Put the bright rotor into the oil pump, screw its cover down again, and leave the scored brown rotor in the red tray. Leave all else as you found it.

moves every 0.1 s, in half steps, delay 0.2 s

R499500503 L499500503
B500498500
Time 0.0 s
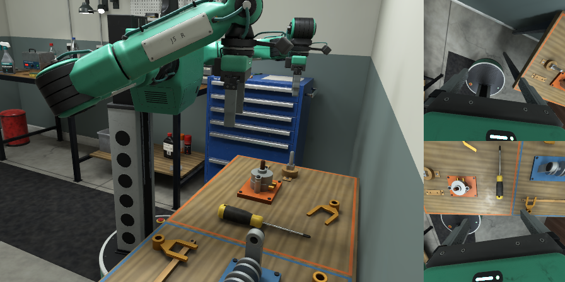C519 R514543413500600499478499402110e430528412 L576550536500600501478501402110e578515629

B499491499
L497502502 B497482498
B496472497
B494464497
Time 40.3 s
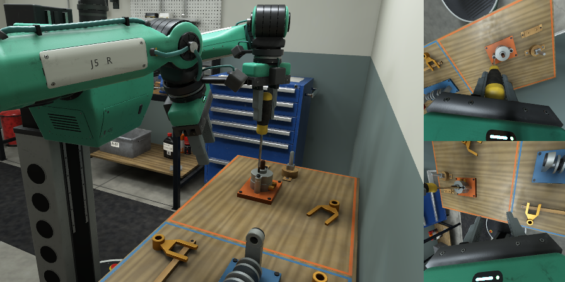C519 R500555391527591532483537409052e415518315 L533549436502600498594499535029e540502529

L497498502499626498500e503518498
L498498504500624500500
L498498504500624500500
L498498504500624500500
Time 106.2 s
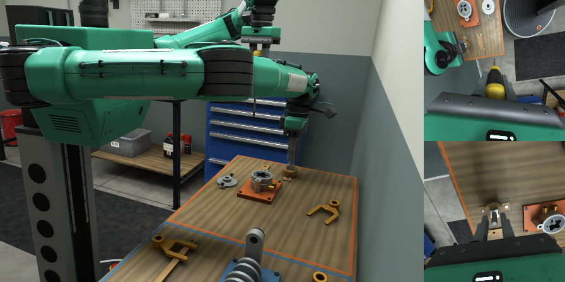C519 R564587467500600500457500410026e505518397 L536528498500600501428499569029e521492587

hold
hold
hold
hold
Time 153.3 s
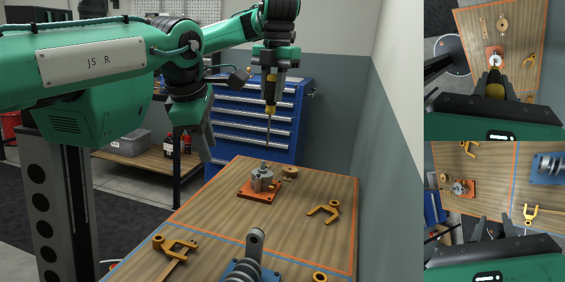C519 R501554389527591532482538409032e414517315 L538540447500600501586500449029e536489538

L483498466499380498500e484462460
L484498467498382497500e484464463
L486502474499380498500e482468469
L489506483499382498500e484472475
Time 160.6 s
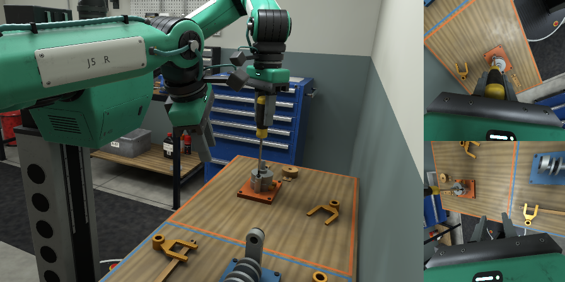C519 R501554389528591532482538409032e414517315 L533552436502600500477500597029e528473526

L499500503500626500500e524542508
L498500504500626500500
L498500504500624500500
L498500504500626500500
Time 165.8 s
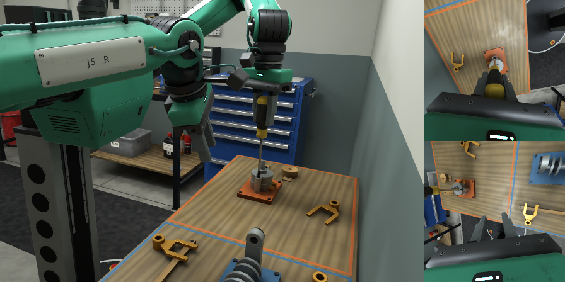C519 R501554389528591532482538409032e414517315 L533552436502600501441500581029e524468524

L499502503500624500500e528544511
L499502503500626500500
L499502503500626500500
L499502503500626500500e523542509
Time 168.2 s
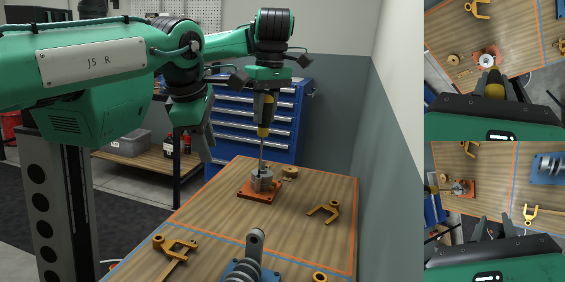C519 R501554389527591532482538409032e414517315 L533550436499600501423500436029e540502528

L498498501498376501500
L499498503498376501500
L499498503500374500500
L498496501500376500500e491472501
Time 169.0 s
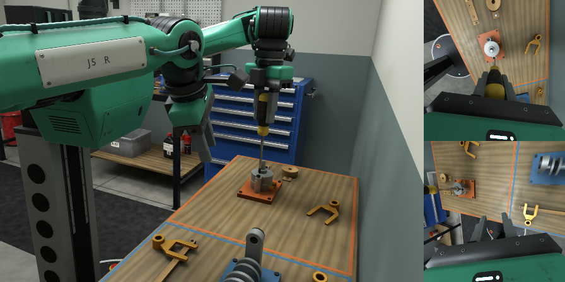C519 R501554389528591532482538409032e414517315 L533550436500600499578500438029e537492529

L498498501500376500500
L499498503501376502500
L499496503498374501500e484464494
L499498503498376501500
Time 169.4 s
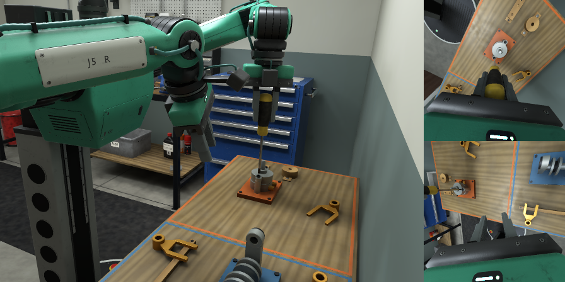C519 R501554389528591532482538409032e414517315 L533550436500600499597500523029e534485529

L498498504500376500500
L498498504501376502500e479462485
L499496503500378500500
L499498503500376500500
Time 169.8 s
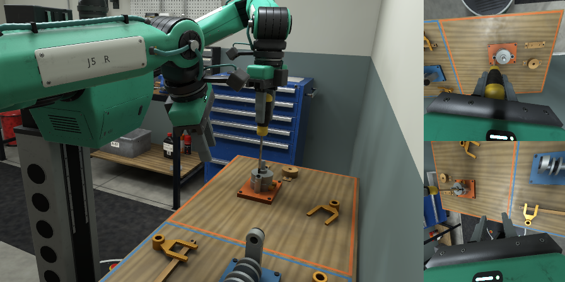C519 R501554389527591532482538409032e414517315 L533550436501600499543500590029e530477528

L497500502500376500500
L498500504498376501500e471462480
L499500503498382501500
L499498503500424500500
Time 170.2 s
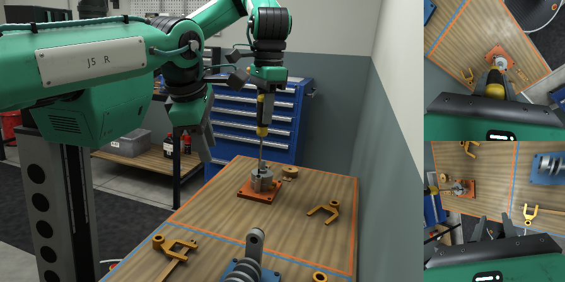C519 R501554389527591532482538409032e414517315 L533551436501600500457500590029e525469525

L499496503500470500500
L498498504
hold
L498500504
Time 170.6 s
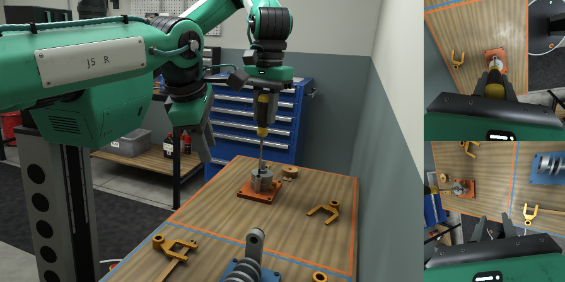C519 R501554389528591532482538409032e414517315 L533550436501600501429500571029e522465523

L498506501500504500500
L498512501500514500500
L498508501500552500500
L499502503499592498500
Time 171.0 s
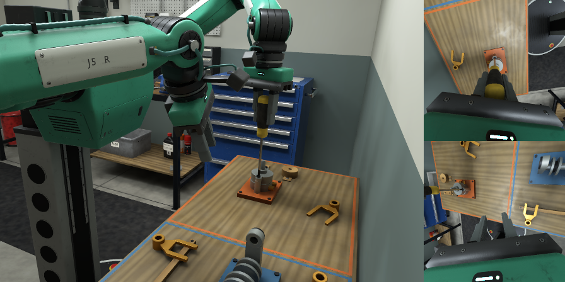C519 R501554389528591532482538409032e414517315 L533552436501600501432500574029e523466523

L499502503499614498500
L499502503500622500500
L499502503500626500500e528544511
L499502503500624500500
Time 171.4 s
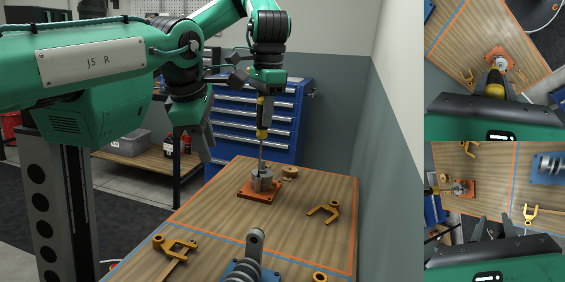C519 R501554389528591532482538409032e414517315 L533552436502600500501500600029e528474526

L498502504499626498500
L498502504499624498500e521542508
L500502504500626500500
L500502504500626500500
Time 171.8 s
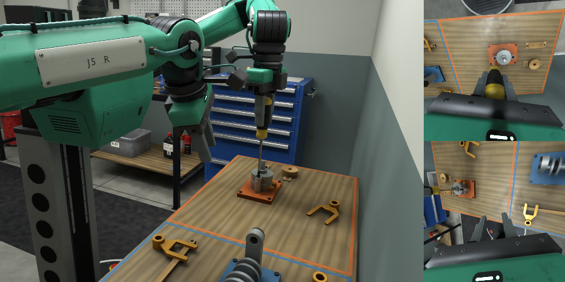C519 R501554389528591532482538409032e414517315 L533552435501600499578500563029e533482528

L500502504500626500500e517540504
L498502504500628500500
L498502504499624498500
L499502506499624498500e512534497
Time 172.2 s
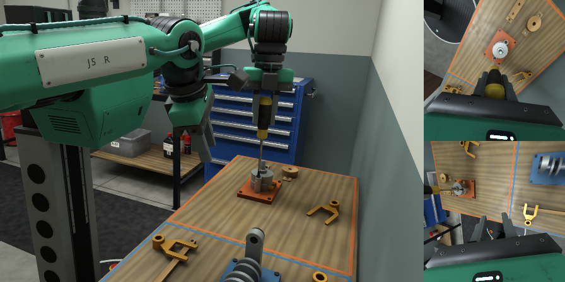C519 R501554389528591532482538409032e414517315 L533552435499600498597500477029e536490529

L500502504500626500500
L500502504500626500500
L499502503500626500500e508528495
L499502503499626498500
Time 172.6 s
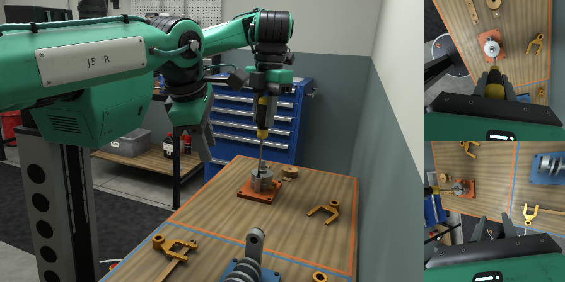C519 R501554389528591532482538409032e414517315 L533552436498600499543500410029e538496529

L498502504499628498500
L500502504499624498500
L500502504500624500500e504520495
L500500504500616500500
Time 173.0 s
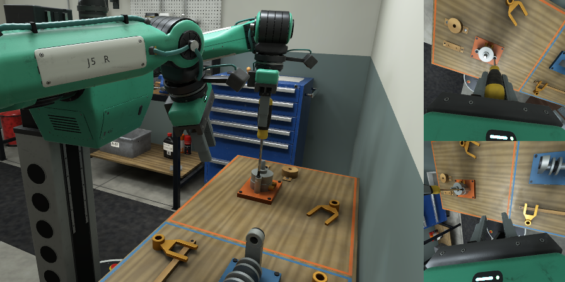C519 R501554389528591532482538409032e414517315 L533552436499600501456500410029e540501528

L498494504499578498500
L498486504499524498500
L498484504500456500500
L497490502500404500500
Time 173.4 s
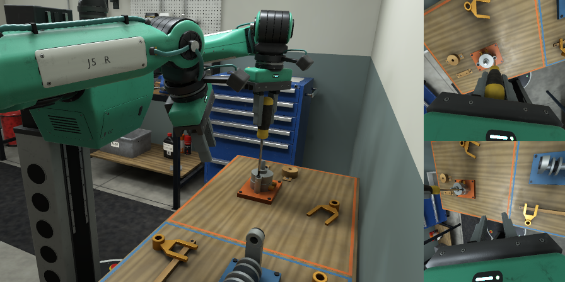C519 R501554389527591532482538409032e414517315 L533551436499600501416500445029e540503528

L498496501500382500500
L498498501500376500500e494476502
L499498503499376503500
L499498503498374501500
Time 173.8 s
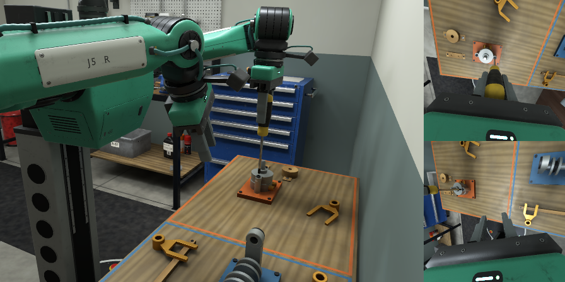C519 R501554389528591532482538409032e414517315 L533550436499600501477500403029e539499528

L499498503498376501500e492474503
L499498503500376500500
L497496502500376500500
L497498502500376500500
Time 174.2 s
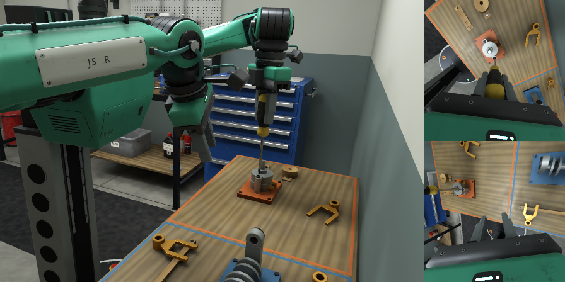C519 R501554389528591532482538409032e414517315 L533550436499600499562500422029e537493529

L499498503498374501500e487468499
L499498503498376501500
L499496503500374500500
L499496503501376502500e485464491
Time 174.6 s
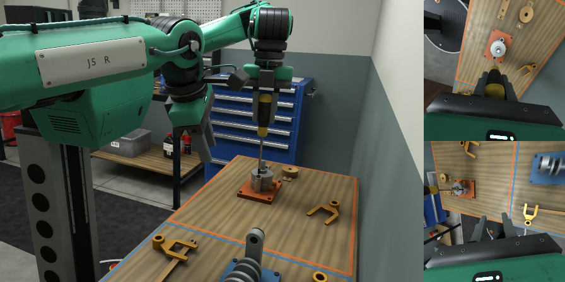C519 R501554389527591532482538409032e414517315 L533551436500600498600500500029e535486529

L499498503500374500500
L499498503500374500500
L498498504500376500500
L499496503500376500500e476460484
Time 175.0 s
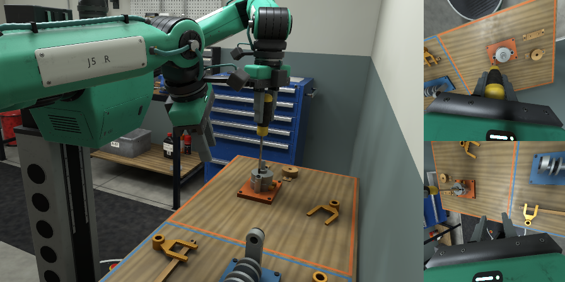C519 R501554389528591532482538409032e414517315 L533551436501600499562500578029e531478528

L498498504498376501500
L498500504500374500500
L498500504500376500500e472462478
L498502501500384500500
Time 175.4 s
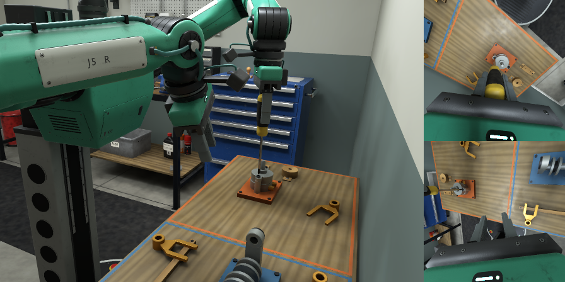C519 R501554389527591532482538409032e414517315 L533551436502600500478500597029e526470525

L499506503500426500500
L499512503500478500500
L499510503500544500500
L499504503500596500500
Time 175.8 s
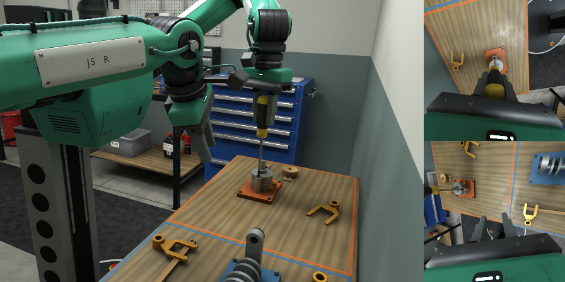C519 R501554389528591532482538409032e414517315 L533552436502600501431500572029e522465522

L499504503500622500500e531544516
L499504503498626501500
L499502503500626500500
L498502504500628500500
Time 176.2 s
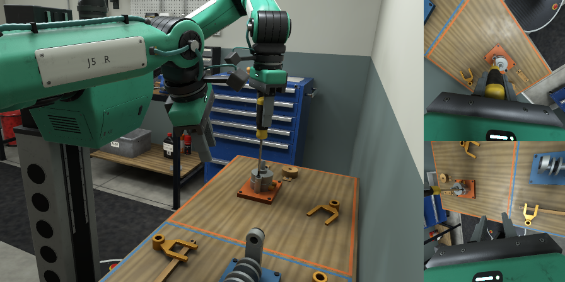C519 R501554389528591532482538409032e414517315 L533552436502600500499500600029e528473526

L498502504500626500500e524544511
L499502506500628500500
L498502504500628500500
L500502504500628500500e520542506
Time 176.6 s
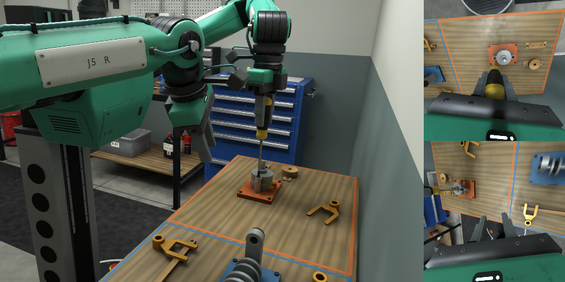C519 R501554389528591532482538409032e414517315 L533552435501600499578500563029e532481528

L500502504500628500500
L499502506500626500500
L498502504499626498500e513536499
L498502504499628498500
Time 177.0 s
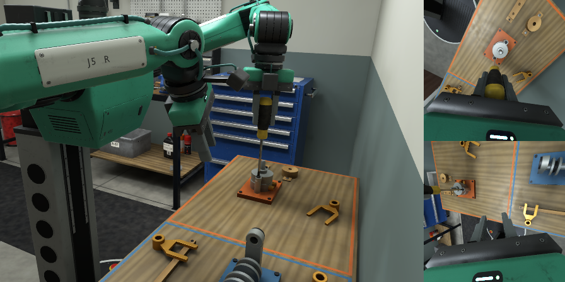C519 R501554389528591532482538409032e414517315 L533552436499600498598500478029e536489529

L499502503500626500500
L500502504500626500500
L500502504500626500500e508528495
L499502506499626498500
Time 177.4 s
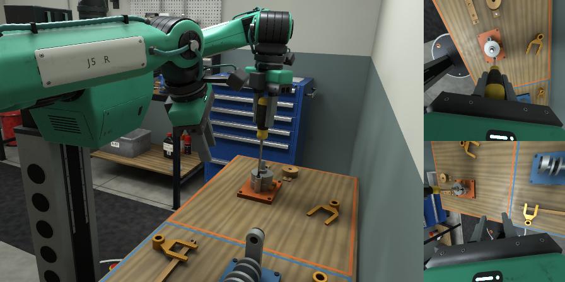C519 R501554389528591532482538409032e414517315 L533552436498600500543500410029e538496529

L498502504499628498500
L499502503499628498500
L500502504500626500500e506524494
L500502504500618500500
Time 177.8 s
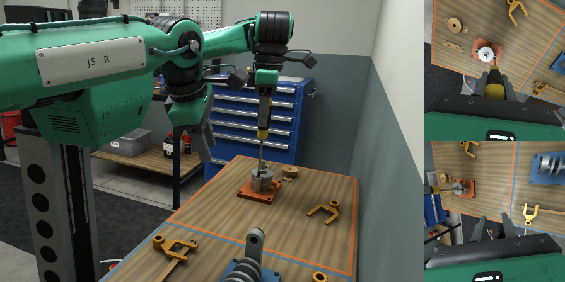C519 R501554389528591532482538409032e414517315 L533552436499600501457500410029e540501528

L499502503499576498500
L498502504499532498500
hold
L499502503500502500500
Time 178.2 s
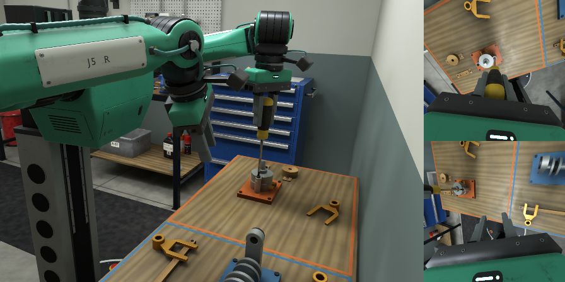C519 R501554389528591532482538409032e414517315 L533552436499600501415500447029e540503528

hold
hold
L499494503500504500500
L498486504500500500500
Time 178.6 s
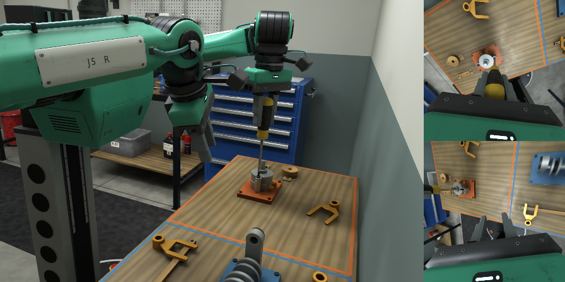C519 R501554389528591532482538409032e414517315 L533552436499600502415500447029e540503527

L498484504500456500500
L497490502500408500500e495480503
L498496501500382500500e494476502
L499498503500376500500
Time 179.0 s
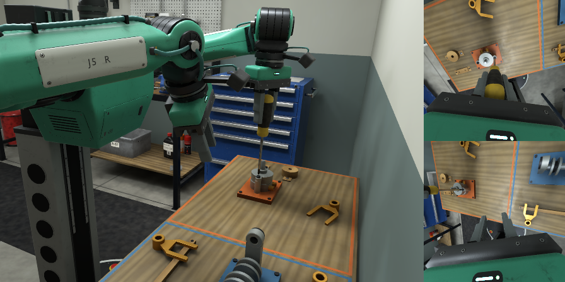C519 R501554389527591532482538409032e414517315 L533551436499600501435500424029e540501528

L499498503500376500500
L499498503498374501500e493476504
L498498501498374501500
L498496504500376500500
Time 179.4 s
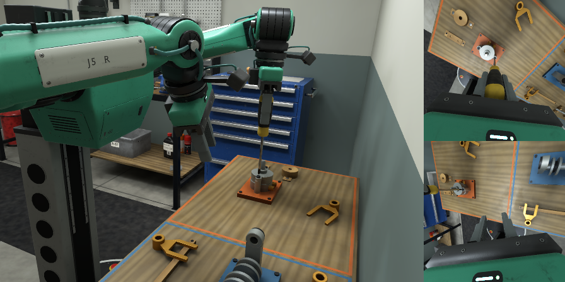C519 R501554389527591532482538409032e414517315 L533551436498600500519500402029e538496529

L498498504500374500500
L498498501500374500500e488468500
L498498501500376500500
L499496503500376500500
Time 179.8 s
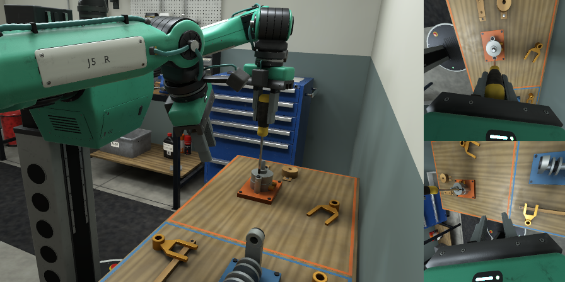C519 R501554389527591532482538409032e414517315 L533551436499600499588500453029e536490529

L499498503498378501500e485466495
L499498503498374501500
L499496503500374500500
L498496504500376500500
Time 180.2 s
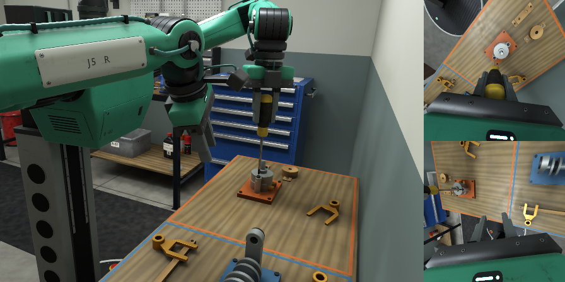C519 R501554389527591532482538409032e414517315 L533551436500600498592500540029e533482529

L498498504500376500500e479462485
L499498503501374502500
L499498503498374501500
L499500503500376500500e471460480
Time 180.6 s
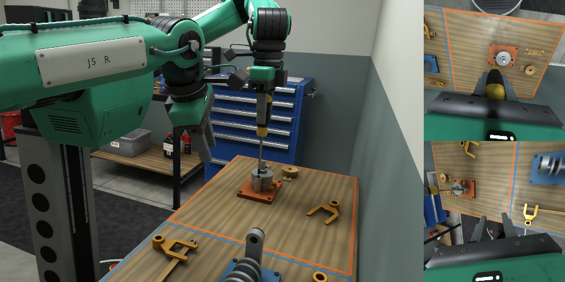C519 R501554389528591532482538409032e414517315 L533551436502600500526500597029e528474527

L498500504500376500500
L497500502500382500500
L498506504500424500500
L499512503500478500500
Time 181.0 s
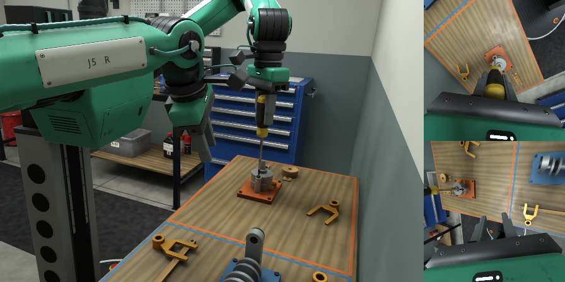C519 R501554389527591532482538409032e414517315 L533551436502600501442500582029e522465523

L499510503500542500500
L499504503500588500500
L499504503498614501500e531542516
L499504503500624500500
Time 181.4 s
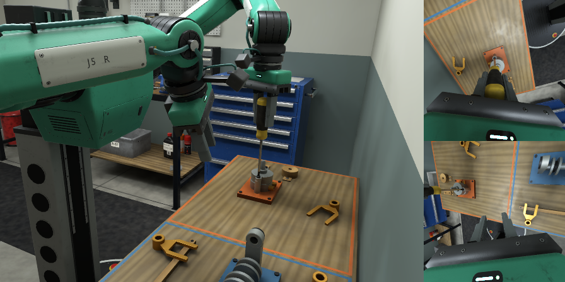C519 R501554389528591532482538409032e415517315 L533552436502600501457500590029e524468523

L499504503500626500500
L499504503500624500500
L499504503500610500500
L498504504500592500500
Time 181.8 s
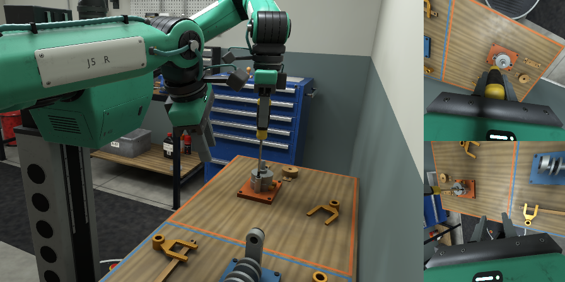C519 R501554389528591532482538409032e414517315 L533552435502600499542500591029e530476527

L498504504500584500500e515528505
L498504504500580500500
L499504506500562500500
L500504504500542500500
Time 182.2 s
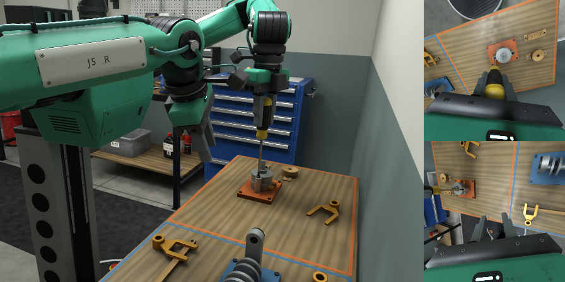C519 R501554389528591532482538409032e414517315 L533552435501600499586500552029e533482528

L500504504500532500500
L499504503500532500500
L498504504500530500500
L498504504502530499500
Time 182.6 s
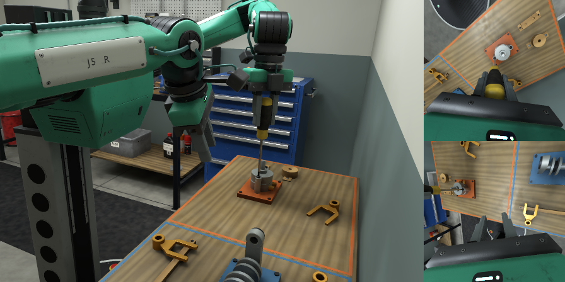C519 R501554389528591532482538409032e414517315 L533552436500600498595501530029e534484529

L498504504502530499500
L498504504500530500500
L499504503500530500500
L499504503500530500500
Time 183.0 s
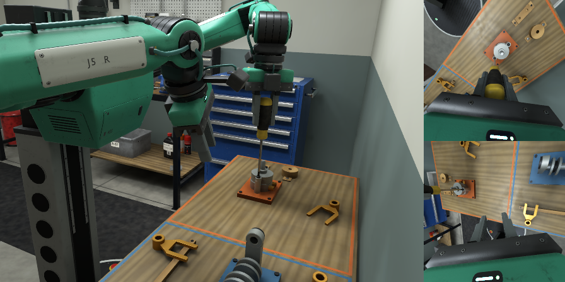C519 R501554389528591532482538409032e414517315 L533552435500600498599500512029e535486529

L499504503500530500500
L498504504500534500500e503508498
L498504504499552498500
L498504504499566498500
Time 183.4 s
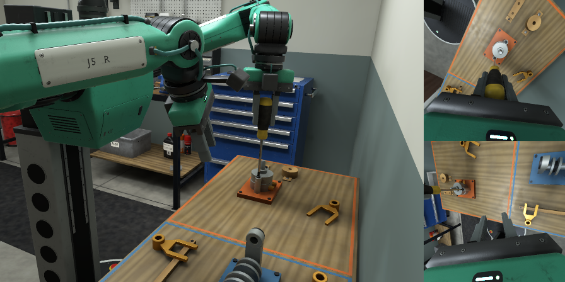C519 R501554389528591532482538409032e414517315 L533552435499600498600501493029e535487529

L499504503500560500500
L499504503500544500500
L499504503500536500500
L499498503500492500500
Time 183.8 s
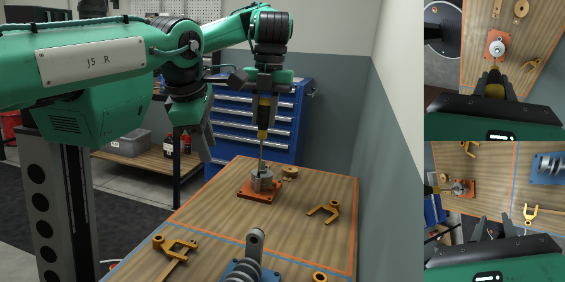C519 R501554389528591532482538409032e414517315 L533552435499600499591500458029e536490529

hold
hold
hold
hold
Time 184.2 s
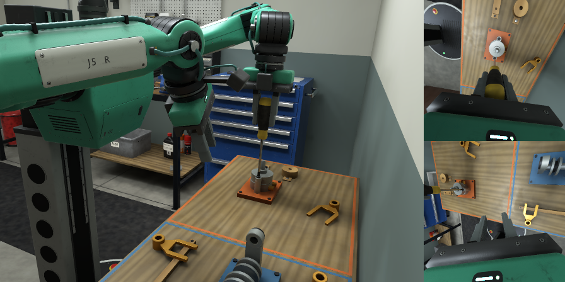C519 R501554389527591532482538409032e414517315 L533553435499600499592501462029e536490529

R507494512500490496516 L498488504500506500500
R519488523499476491500 L498478504500510500500
R537478540499456487500 L499474506497512499500
R553470554499440479500 L502476511493516500500
R564464564499428472500 L506472525482534502500
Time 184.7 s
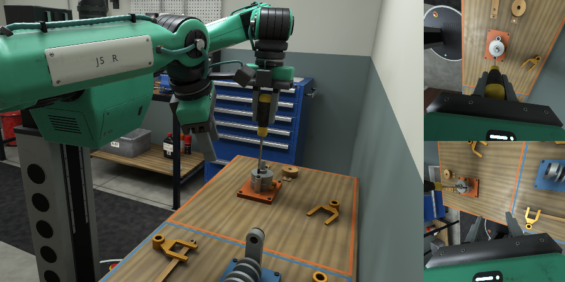C519 R505552393527589536500537407048e420517316 L533549436499600498590500457029e536489530

R567460569500424467500e590492523 L507466538469554503500
R569460572501424464500 L512466545457574499500
R568460573503426460500 L513472539450586492500e506566610
R568462570503426456500 L515482519444592483500e503580595
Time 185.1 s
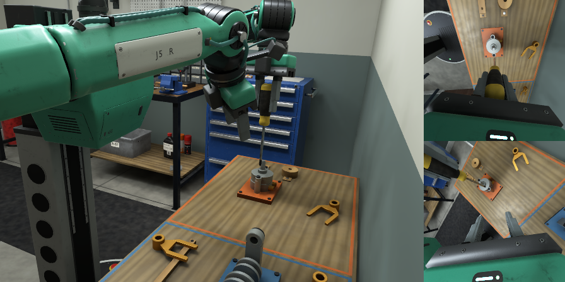C519 R520545406523584549554531422048e439515320 L535543442494598479569489429029e538496546

R568462566504430455500 L515492498440588476500e503590569
R560476564505442459500 L515500483440582469500e503596550
R549494562503456467500 L515504479444572467500e501590535
R534516557502472477500 L510506482455554470500
